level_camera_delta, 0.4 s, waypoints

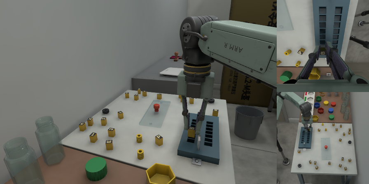R 139 265 417, 0 100 0, 92 0 -39, 18. Base. Camera 332, -2 36 93, 100 5 0

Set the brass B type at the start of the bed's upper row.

R499517501499499499495 B500500500
